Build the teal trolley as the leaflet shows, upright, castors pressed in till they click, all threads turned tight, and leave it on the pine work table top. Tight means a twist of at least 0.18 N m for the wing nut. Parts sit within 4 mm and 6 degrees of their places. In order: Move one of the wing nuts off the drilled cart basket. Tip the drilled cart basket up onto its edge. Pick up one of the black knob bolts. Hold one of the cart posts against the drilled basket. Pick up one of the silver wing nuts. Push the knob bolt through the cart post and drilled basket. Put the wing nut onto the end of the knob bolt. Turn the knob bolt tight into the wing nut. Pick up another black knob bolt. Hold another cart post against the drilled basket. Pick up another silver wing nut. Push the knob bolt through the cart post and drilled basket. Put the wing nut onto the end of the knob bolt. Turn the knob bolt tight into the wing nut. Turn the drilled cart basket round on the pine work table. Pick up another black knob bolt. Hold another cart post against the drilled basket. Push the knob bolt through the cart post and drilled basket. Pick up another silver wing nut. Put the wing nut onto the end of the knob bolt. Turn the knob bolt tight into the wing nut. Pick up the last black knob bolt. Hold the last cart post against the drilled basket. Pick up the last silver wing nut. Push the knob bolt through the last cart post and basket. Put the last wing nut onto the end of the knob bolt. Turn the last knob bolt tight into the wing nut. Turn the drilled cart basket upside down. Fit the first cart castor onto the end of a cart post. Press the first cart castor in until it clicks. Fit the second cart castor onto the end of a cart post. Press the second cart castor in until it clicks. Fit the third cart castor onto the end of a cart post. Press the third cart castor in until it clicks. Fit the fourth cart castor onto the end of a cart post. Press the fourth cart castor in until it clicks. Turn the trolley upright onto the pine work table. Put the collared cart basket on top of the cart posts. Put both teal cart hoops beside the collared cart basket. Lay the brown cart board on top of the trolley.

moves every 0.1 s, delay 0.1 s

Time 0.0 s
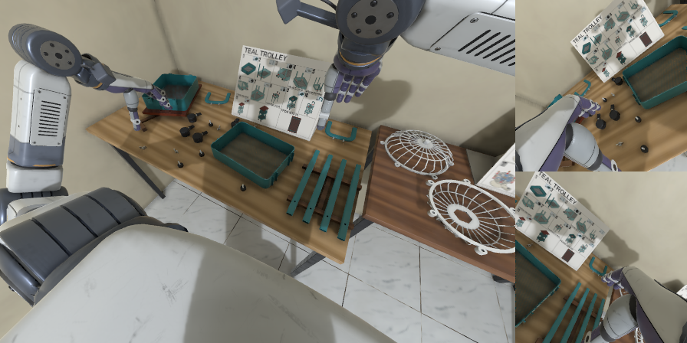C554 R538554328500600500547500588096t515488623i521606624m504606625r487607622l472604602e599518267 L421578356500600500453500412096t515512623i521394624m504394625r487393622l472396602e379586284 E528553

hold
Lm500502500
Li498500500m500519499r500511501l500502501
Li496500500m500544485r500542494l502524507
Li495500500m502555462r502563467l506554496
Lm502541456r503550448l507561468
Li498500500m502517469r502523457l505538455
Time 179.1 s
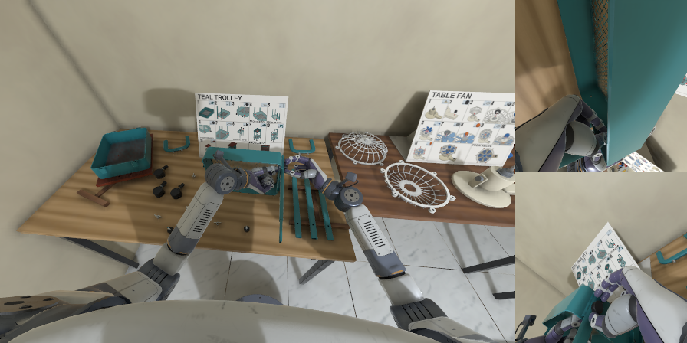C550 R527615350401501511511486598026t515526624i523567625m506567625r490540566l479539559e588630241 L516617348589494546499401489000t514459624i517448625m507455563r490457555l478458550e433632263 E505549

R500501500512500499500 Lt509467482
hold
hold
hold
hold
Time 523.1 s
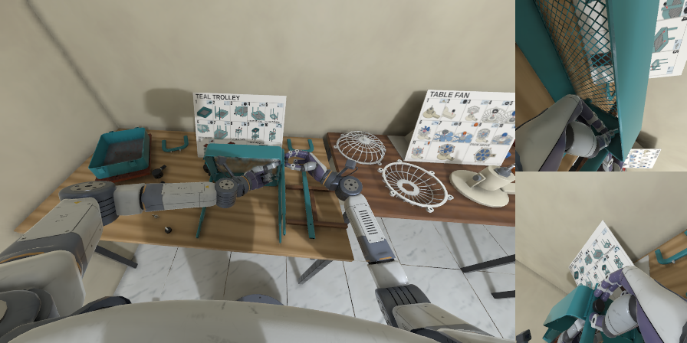C550 R528614357400500506506491599026t515527624i524567625m506568625r490540566l479539559e583630249 L517617355591476534504424435000t516461624i517447626m506456567r490459560l478460555e401591298 E505549

R499500500534500498500e480501513
R499500500525501498500t500499500e495497512
R499500500512500499500
hold
R500500500500500500500
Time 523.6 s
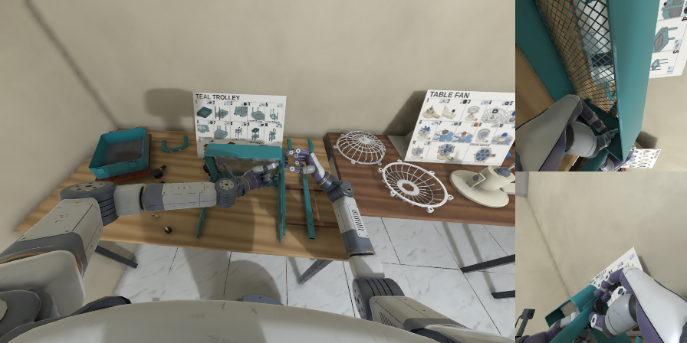C550 R528614357400500506505444583025t515527624i524567625m506567625r490540566l479539559e573631254 L517618355591476534504424435000t516461624i517447626m506456567r490459560l478460555e400591297 E505549

hold
Rt500504500i500496500m500495500
R500501501e505499501
Rt500505500i500496500m500495500e506498501
R500501501t500504500i500496500m500495500
Rt500499500i500496500m500494500
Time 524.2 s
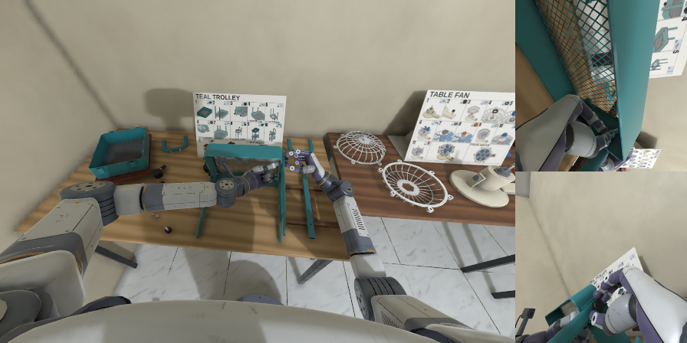C550 R528615357400500506505445583018t515530624i524563625m506563626r490540566l479539559e575631254 L517617355591476534504424435000t516461624i517447626m506456567r490459560l478460555e401591297 E505549

Ri500496500m500500499
R500499500493500500500i500495500m500501499
R500500500481500501500t500503499i499500500m500498499
R500500500472500502500t501508498i499499499m500495499r500500499
R500500499466500502500t501511498i499498499m500494499r500500497l500500497
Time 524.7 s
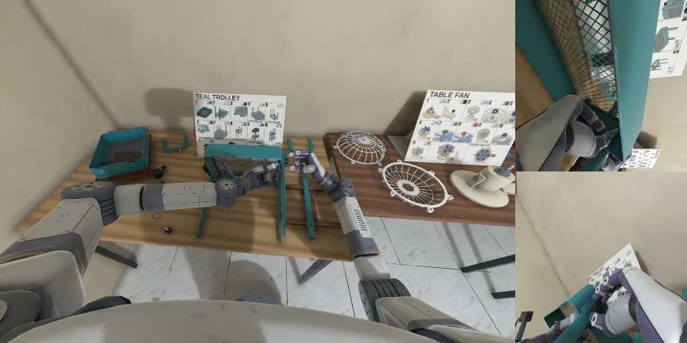C550 R528615357400500506505456590017t515528625i524559626m507561625r490540566l479539559e578630252 L517618355591476534504424435000t516461624i517447626m506456567r490459560l478460555e401591297 E505549

R500500500463500502500t501509498e558474500
R500500500463500502500t501509498i499496499m499494498r500500497l501500497
R499500500464500502500r500500497l501501498
R499500500464500503500t502509498l501501498 Lt500494498i500505498r500500501
R500500499462500503500m500493497r500500497l500500498 Lt501493498i501506498r499500500
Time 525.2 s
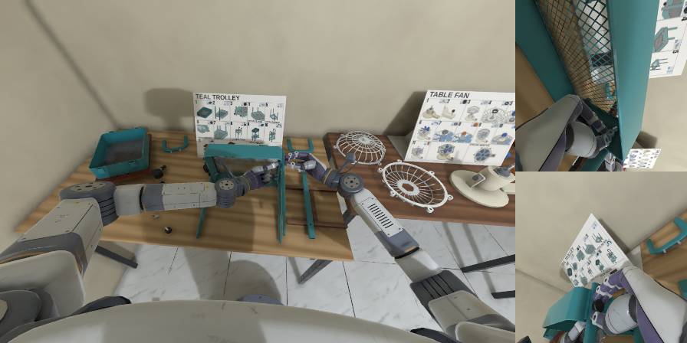C550 R528615357400501506506520598014t515530624i523559625m506560626r490540562l479540556e606615255 L516618355591476534504424435000t517462624i517448626m506456567r490459560l478460555e400591297 E505549

R500500500460500502500t502508498i500497499m500494498l500500498 Lt500494498i500505498
R500500500457500502500r500501497l500500498 Li501504499
R500500500453500503500l500501498
R500500500452500503500 Lr501500500
R500499501450500503500
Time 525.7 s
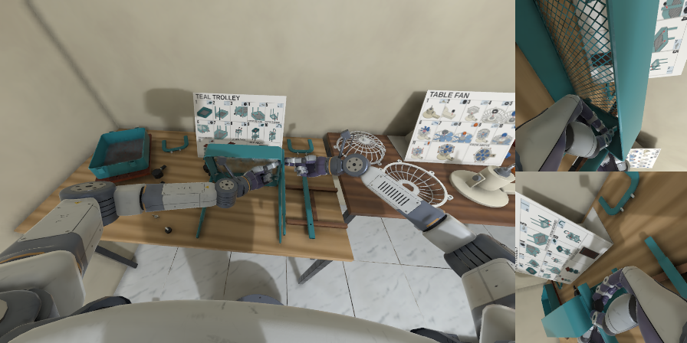C550 R528615357400500506504583556014t515530624i524559625m506560626r490541558l478540553e616596268 L517617355591476534504424435000t517462624i517447626m506456567r489459560l478460555e401591298 E505549

R500499501451499503500r500501499l500501499e483483534
R500499500450499503500
R500499500451500503500t501510497i499496498m499493497r500501499
R500500500451500504500t501511497i499495498r500501499
R500500500456499504500m500492497e469492528
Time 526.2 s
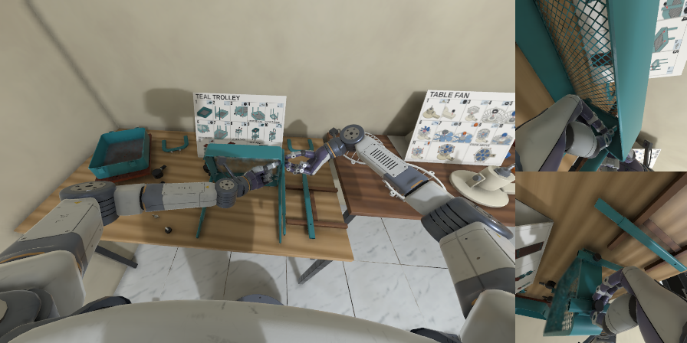C550 R528615357400501507498594466014t515530624i524559625m506560626r490542557l478542551e607588285 L517617355591476534504424435000t517462624i517447626m506456567r490459560l478460555e401591297 E505549

R500499500465499503500r499501499
R500499500477499501500t501509498i499496499m500493497
Rt501507498i499497499m499494497
hold
Rt501508498
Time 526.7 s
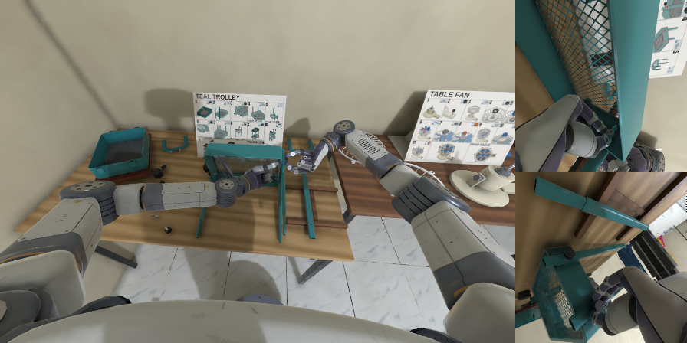C550 R528614357400500505496562422014t515530624i524559625m506560626r489543556l478542551e595585295 L517617355591476534504424435000t517462624i517447626m506456567r490459560l478460555e401591298 E505549

hold
Rt501504499i500499500m500497499
R500500500t500499500i500501500m500501500
R500500500507500500500t500497500i500502500m500503500
R500500500519500499500t500496500i500504500m500504500
R500500500533501498500t500496500i500504500m500504500e529500481
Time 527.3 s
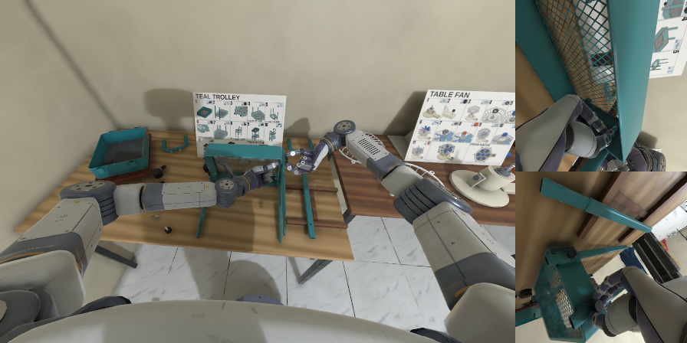C550 R528614357400500505496569428019t515528624i524561625m506562625r489543556l478542551e595586294 L517617355591476534504424435000t517462624i517447626m506456567r490459560l478460555e401591297 E505549

R500500500543501497500t500498500m500503500
R500500499547500497500i500502500m500503500
R500500500549500497500
R500500500550500497500t500501500i500502500m500503500r500498503l500500502
R500500500550500497500m500502500r500498506l501498505
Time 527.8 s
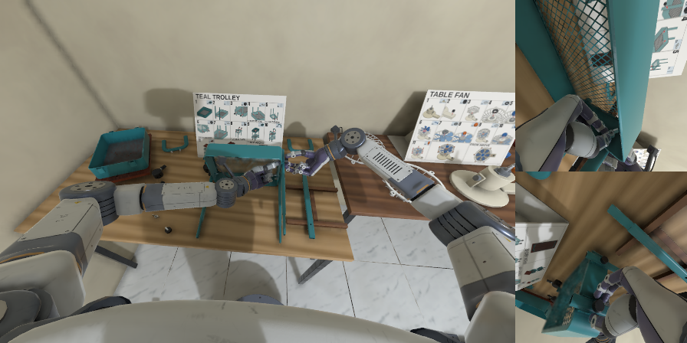C550 R528615357400500506500600502025t515525624i524565625m506566625r489543556l478542551e611588281 L517617355591476534504424435000t516461624i517447626m506456567r490459560l478460555e401591298 E505549

R501500500550501497500i500502500m500501500r500499505l500499503e516514468
R501500500550501497500l501498505
R501500500546500497500r500500502
R500501500542500498500
R499501500538501499500r500500502l500500502
